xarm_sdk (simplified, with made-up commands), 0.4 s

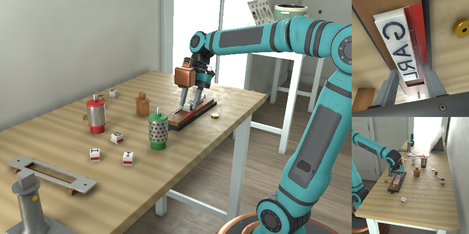R 465 -14 43, -2 41 -91, -100 -5 0, 42. Camera -145 943 518, 52 -74 -42, -82 -58 2
arm.set_servo_cartesian([465.2, -14.2, 43.4, -179.7, 24.5, -87.0])
arm.set_gripper_position(324)

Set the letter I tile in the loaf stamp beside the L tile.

arm.set_servo_cartesian([464.9, -12.9, 58.5, -179.0, 23.5, -87.7])
arm.set_gripper_position(342)
